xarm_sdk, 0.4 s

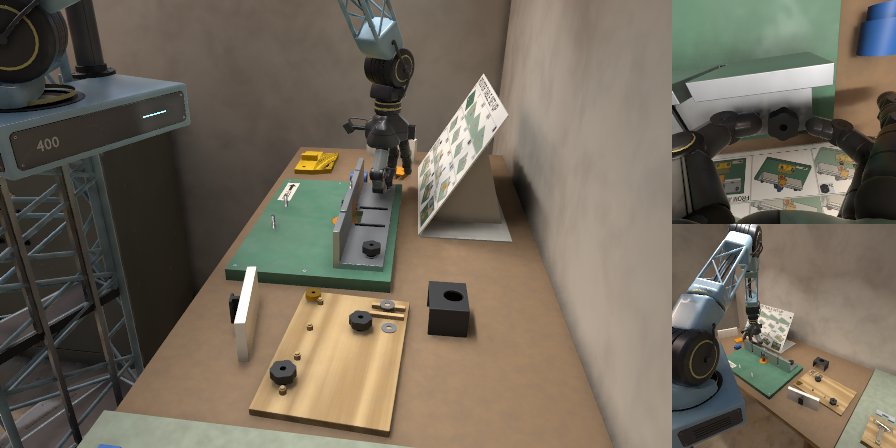R 427 582 44, 0 1 -100, -21 98 1, 47, tips 0 -36 158, 30 110 168, 0 34 160, -30 112 167. Base. Camera 943 -490 518, -47 77 -44, 86 52 -1
arm.set_servo_cartesian([426.6, 581.9, 44.0, 179.5, 0.0, -168.0])
arm.set_gripper_position(262)
arm.move_thumb(0.0, -36.3, 157.9)
arm.move_index(30.3, 110.1, 167.9)
arm.move_middle(0.0, 34.0, 159.6)
arm.move_ring(-30.3, 111.9, 167.2)
base.move(0.0, 0.0, 0.0)

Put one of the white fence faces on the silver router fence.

arm.set_servo_cartesian([426.4, 581.3, 46.7, 179.5, 0.1, -168.0])
arm.set_gripper_position(270)
arm.move_thumb(0.0, -36.6, 157.4)
arm.move_index(30.3, 123.6, 157.2)
arm.move_middle(0.0, 34.6, 159.9)
arm.move_ring(-30.3, 123.9, 158.2)
